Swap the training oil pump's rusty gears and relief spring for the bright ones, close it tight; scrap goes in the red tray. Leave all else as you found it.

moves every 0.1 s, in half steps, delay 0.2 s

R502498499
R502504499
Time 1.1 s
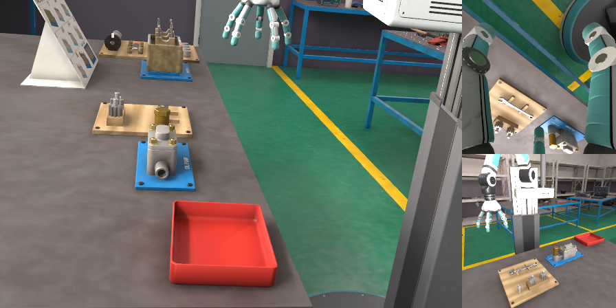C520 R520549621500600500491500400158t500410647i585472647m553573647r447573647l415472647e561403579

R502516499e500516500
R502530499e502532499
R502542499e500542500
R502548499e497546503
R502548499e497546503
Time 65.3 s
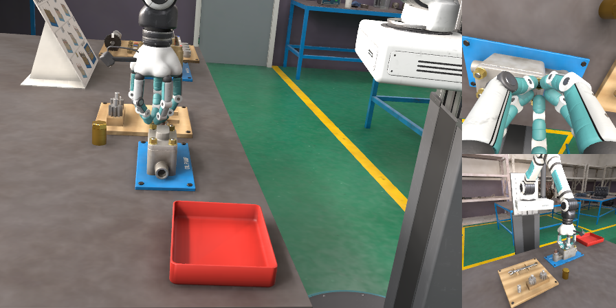C520 R466580524500600500559500581015t500484647i515495647m509513646r491513646l485495646e532441533

R503504501t500504500i496501500m498497500r502497500l502501501
R501516502t500505500i495502500m497496500r503496500l504501501
R501516502500498500500t500505500i495502500l504502500
R503508501500496500500t500505500i495502500m497496500r503496500l504501501
R504504500500468500500t500501499i494502499m500500499r500500499l498500500
R503504503500428500500t500505497i493502496m496494496r504494496l505502497
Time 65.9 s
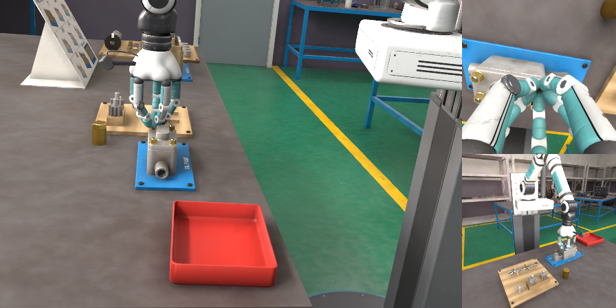C520 R465582524500600500559500581009t500488647i512496647m507510647r492511647l489496646e531442533

R503506503500402500500t500507496i490502494m495492494r506492494l507503495
R505504502500394500500i491502494
R503504503500394500500m496493496
R503504503500394500500r505494496
R503506503500394500500
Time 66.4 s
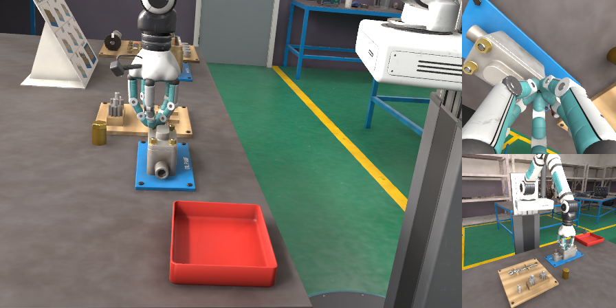C520 R465582524500600500498500600006t500489647i510497647m506509646r493509646l490496646e531442533

R503506503500394500500r505494496
R502504504500394500500
R501506502500394500500
R501506502500392500500
R501506502500392500500
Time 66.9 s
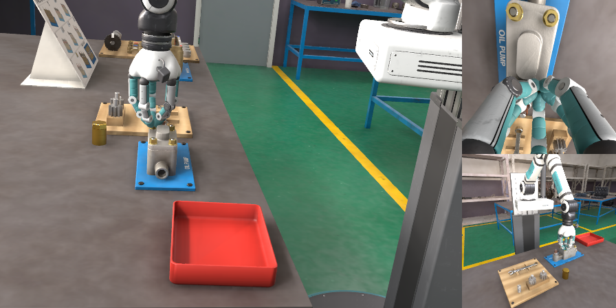C520 R465582524500600500415500553005t500489647i510497647m506509646r493509646l490497646e531442533

R501506502500394500500
R501506502499394503500
R501506502498394501500
R501506502500394500500
R500506500501394502500
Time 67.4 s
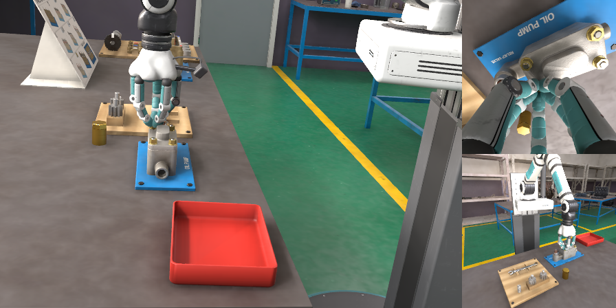C520 R465582524500600500409500458005t500489647i510497647m506509646r493509646l490496646e531442533

R500506500501392502500
R500506500500392500500
R500506500500394500500
R502506499500394500500l506502497
R502504499498394501500
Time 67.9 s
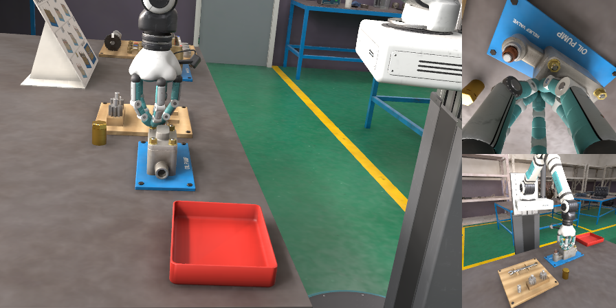C520 R465582524500600500486500401005t500489647i510497647m506509646r493509646l491497645e531442533

R502506499498394501500
R502506499500394500500
R502506499500392500500
R502506499500392500500
R504506500498406501500
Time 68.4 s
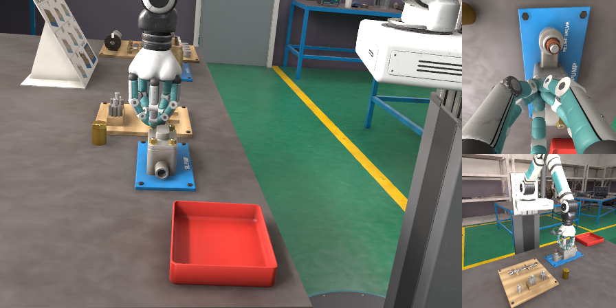C520 R465582524500600500567500426005t500489647i510497647m506509646r493509646l491497646e531442533

R504506500498446501500
hold
hold
R504494498t500505497i493502496m496495497
R504482498500506500500t500502499i497501499m498498499r502497499l503501499
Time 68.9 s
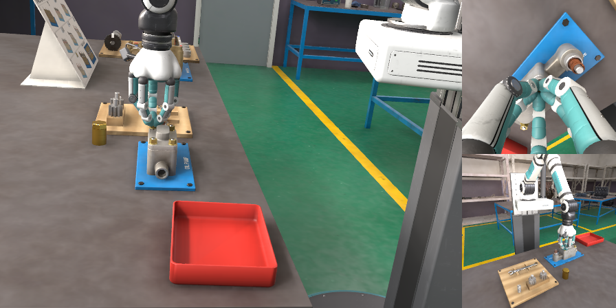C520 R465582524500600500600500491005t500490647i510497647m506509646r493509646l491497646e532442533

R503484501500544500500t500499500i501500500m501501500r499501500l499500500
R503490501500584500500t500495500i504498500m503504500r497504500l495498500
R503498501500602500500i505498499m503504500l495498500
R501498502500604500500
R501498502500604500500t500498500
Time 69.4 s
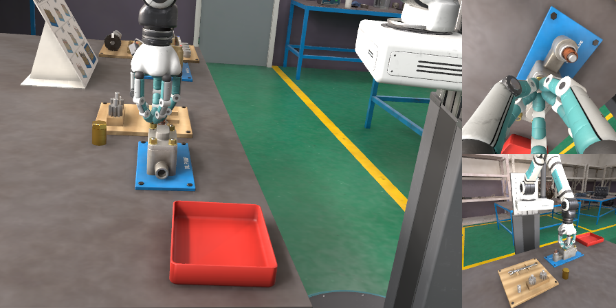C520 R466579524500600500591500459009t500487647i512496647m507510646r492511647l489496646e533440533

R501498502500606500500
R503500501500606500500
R501500502498606501500
R501498502498606501500
R502498504500604500500
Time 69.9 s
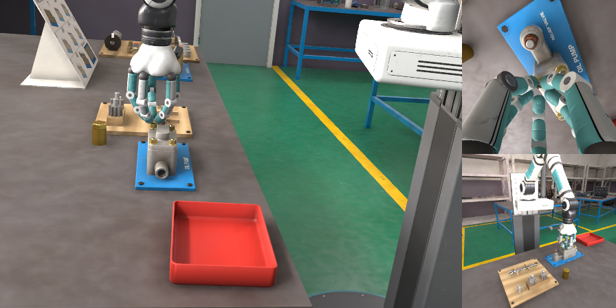C520 R465579524500600500516500401016t500484647i515495646m509513646r490513646l485495646e533440533

R503498503500604500500
R503498501500606500500
R503498501500606500500
R501500502500604500500
R501500502500604500500
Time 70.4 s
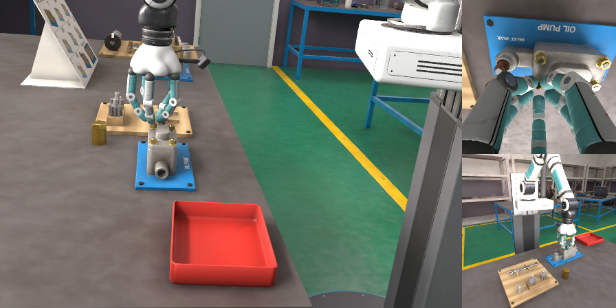C520 R465579524500600500426500433016t500484647i516495646m509513646r490513646l485495646e533440533

R503498503498606501500
R503498503498606501500
R503498501500606500500
R501498502500604500500
R503498501500604500500
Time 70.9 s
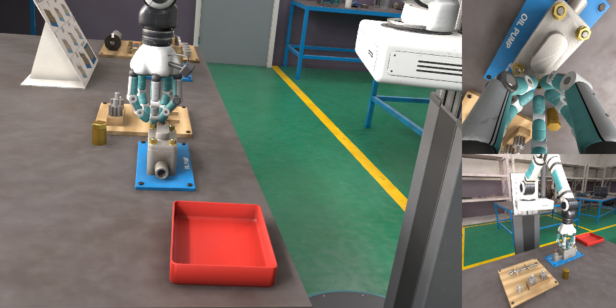C520 R465580524500600500403500526016t500484647i516495646m509513646r490513646l485495646e533440533

R503498503500606500500
R503498501500606500500
R503498501498606501500
R503498501498604501500
R503498501500604500500
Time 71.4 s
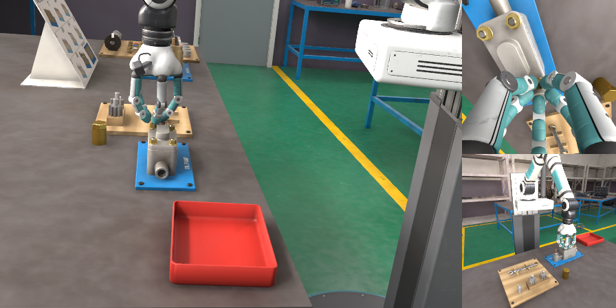C520 R465580524500600500469500595016t500484647i516495646m509513646r490513646l485495646e533440533

R503498501500606500500
R503498501500578500500
R501498502500534500500
hold
hold
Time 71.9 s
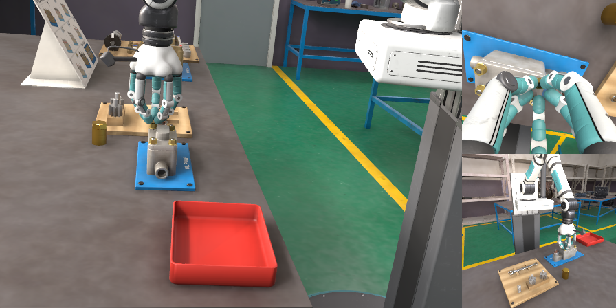C520 R466580524500600500556500583016t500484647i516495646m509513646r490513646l485495646e533440533

R503500501500500500500t500501499
R503510501t500504499i497501500m498497500r502497500l503501500
R503518501t500505500i496501500m498496500r503496500l504502500
R503512501500498500500m498496500
R503504503500488500500t500504500i496501500m497496500r503496500l502501501
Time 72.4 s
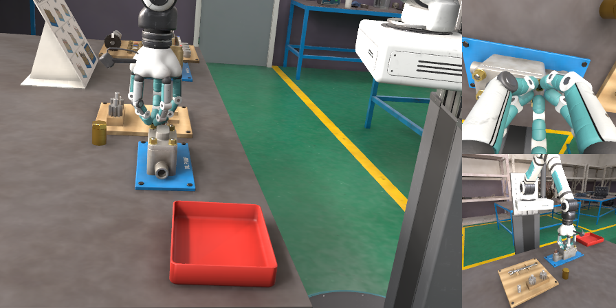C520 R466581524500600500559500581013t500486646i515495646m509512647r491512647l487495646e532441533

R503502503501452502500t500501500i499500500m499499500r501499500l498500501
R503504503501416502500t500506496i492503495m495493495r505493495l506503496
R503504501500398500500r506493494
R503504501500394500500i493502496m497493495
R503502503500394500500i496501497l505502497
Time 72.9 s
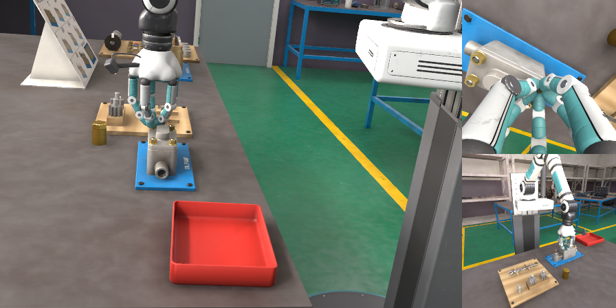C520 R465582524499600500520500598008t500488647i511496646m506510647r492510647l490496645e532442533

R501502502500394500500
R501504502500392500500
R503504501500392500500i495501498
R503504501500394500500m497495497
R501504502500394500500
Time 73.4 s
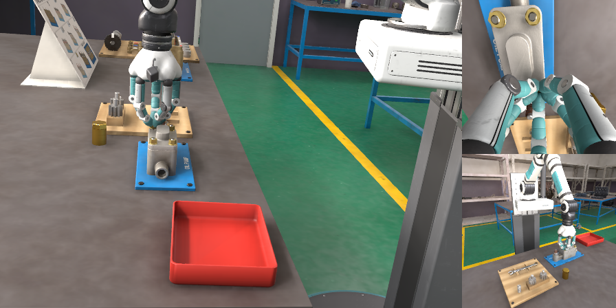C520 R465582524500600500429500570006t500489646i511497645m506509645r493509646l491497645e531442533

R501504502500394500500
R503504501500394500500t500505498
R503504501500394500500
R503504501500392500500
R503504501500392500500
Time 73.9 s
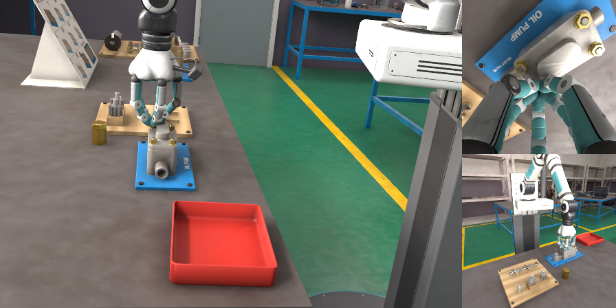C520 R465582524500600500402500479006t500489646i510497645m506509645r493509646l491496645e531442533

R503504501500394500500
R503504501500394500500
R503504501500394500500
R503504501500394500500
R503504501500394500500
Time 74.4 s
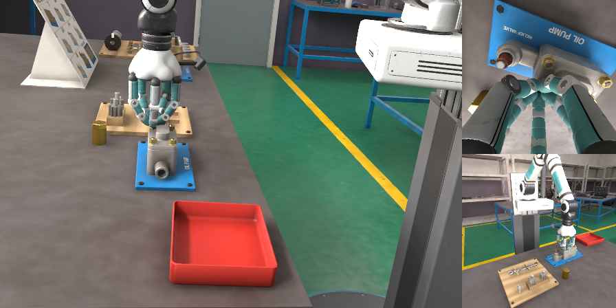C520 R465582524500600500464500407006t500489646i510497645m506509645r493509646l491497645e531442533

R503504501500392500500
R503504501498392501500
R503504501498394501500
R503504501500394500500
R503504501501394502500
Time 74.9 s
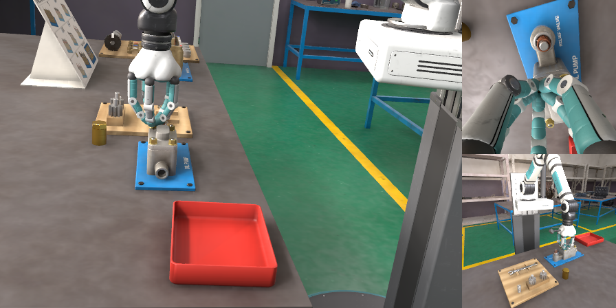C520 R465582524500600500559500419006t500489646i510497645m506509645r493509646l491497645e531442533

R503504501500394500500
R503504501500420500500
R503504501498462501500i495501497
hold
hold
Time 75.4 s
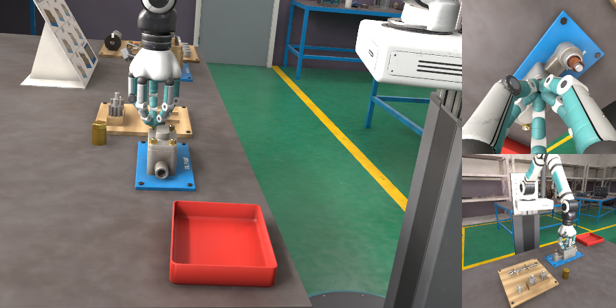C520 R465582524500600500599500490006t500489646i510497645m506509645r493509646l491497645e531442532

R503502501r504495497
R503492501t500502499i498500499m499497499r502498499l502501499
R503482501500508500500t500499500i501500500m501501500r500501500l499500500
R503480501500544500500t500495500i505498501m503504501r497504500l494498501
R503486501500582500500t500493500i507497501m504506500r496505500l492497501
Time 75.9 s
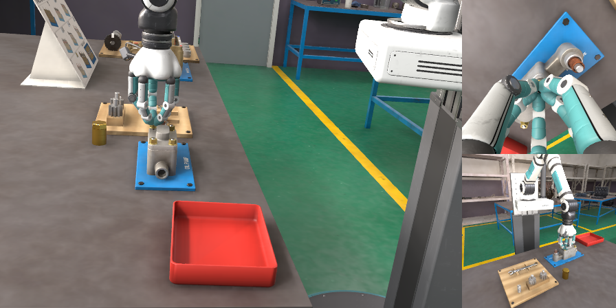C520 R465581524500600500600500490006t500489646i511497645m506509646r493509646l490497645e532441533

R503492501500598500500t500494500i505498501l494498501
R501494502500602500500i504499501m503503501
R501492502500604500500
R501492502500604500500l499500501
R503492501500602500500r500501500
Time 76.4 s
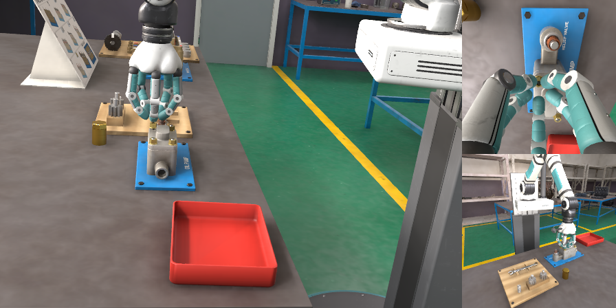C520 R465578524500600500562500422020t500482646i517495646m510515646r489514646l483495646e533440533

R501494502500602500500
R501494502500604500500
R501492502500604500500
R503492501500604500500
R503494501500604500500
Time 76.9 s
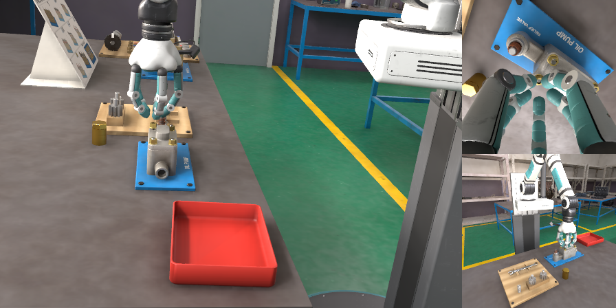C520 R465577524500600500480500402021t500481646i518495646m511515647r489515646l482494647e534439533

R501494502500602500500
R502492504500602500500
R503492503500604500500
R503494503498604501500
R503494501498602501500
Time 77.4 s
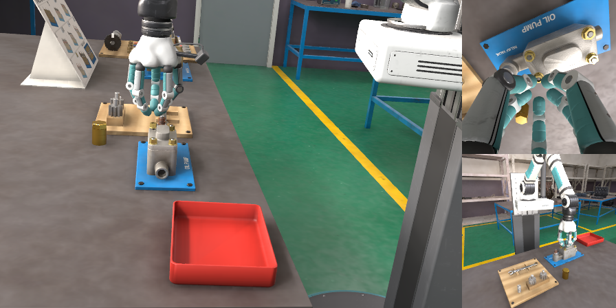C520 R465575524500600500404500471021t500481646i518495646m511515647r489515646l482494647e535438533

R503492501500602500500
R503492501500604500500
R501494502500604500500
R501494502500604500500
R503492501500602500500
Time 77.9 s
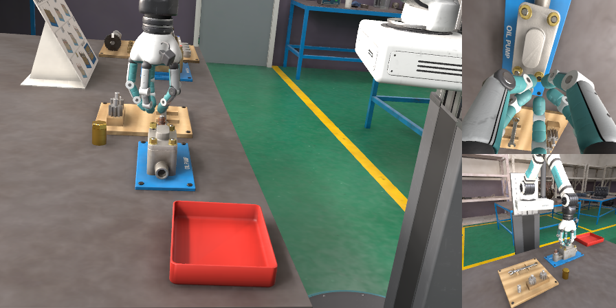C520 R466574524500600500423500563021t500481646i518495646m511515647r489515646l482494647e536437533

R503492501500602500500
R503492501500604500500
R503492501501604502500
R503492501501602502500
R503494501500602500500
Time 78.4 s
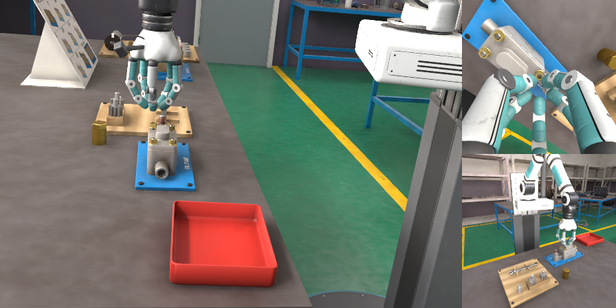C520 R465572524500600500509500600021t500481646i518495646m511515647r489515646l482494647e536437533

R503494501500604500500
R501494502500604500500
R503494501498594501500
R503496503498556501500
R503496503500518500500
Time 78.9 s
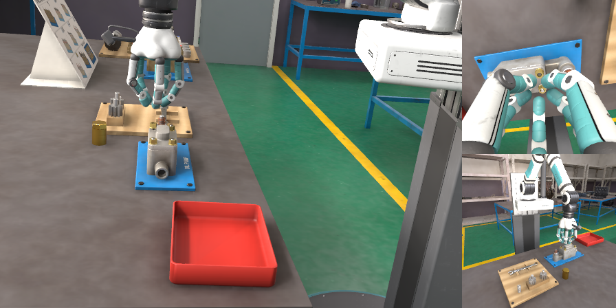C520 R465571524500600500587500549021t500481646i518495646m511515647r489515646l482494647e537436533

hold
hold
R503532501t500502500i498500500m498498500r501499500l502501500
R503564501t500505500i495501500m497496500r502496500l505502500
R501558502m497495500
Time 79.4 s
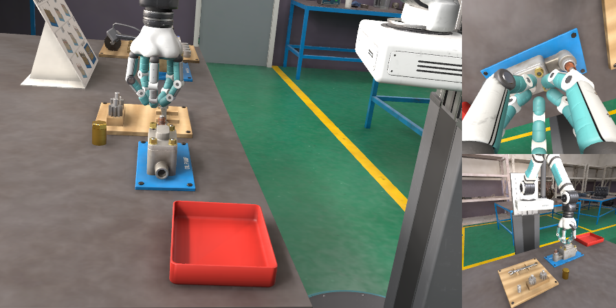C520 R466571524500600500594500535021t500481646i518495646m511515647r489515646l482494647e537435533

R500532500t500505500i495502500m497495500r503496500l506501500
R503512501501498502500t500505500i495502500m496495500r503496500l506501500
R503502501500490500500t500505500i499500500m497497499r503496500l506502499
R503500503500454500500t500499500m499499499r503496500l501500499
R503502503500416500500t500504497i493502496m495493495r503496497l507502496
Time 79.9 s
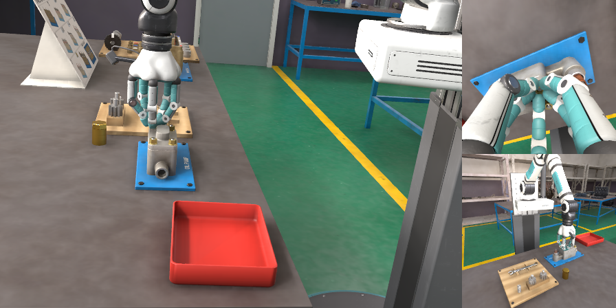C520 R465582524500600500593500536010t500487647i513496648m508511648r492511647l488496648e532442532

R503502503500400500500t500511493i484505491m491485490r509489491l516505490
R503502501500398500500t500518489i477507484m487479484r514483484l523509484
R503502501500396500500i477506485m487478484l522510484
R503504501500396500500t500510494i484504490m491485489r510489491l517505489
R503506501500396500500t500510494i483504489m490484488r511488490l518505488
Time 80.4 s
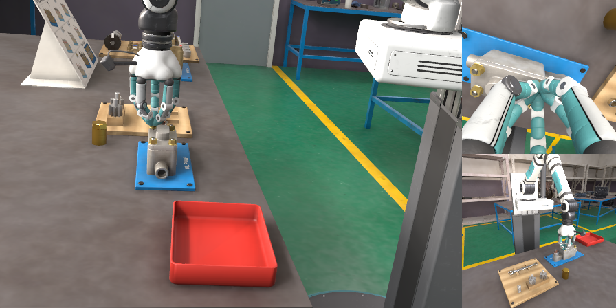C520 R465581524500600500540500592002t500492645i509498645m505508646r493506645l491498646e532441533

R503506501500396500500t500497502i502498502m502501501r499504502l500499501
R503506501499396498500t500501502l503501501
R503506501499396498500t500503501l504502502
R501506502500396500500t500504498i495501497m497494497r504496498l507503496
R502506504500396500500t500506496i491502495m495491495r506494496l510504493
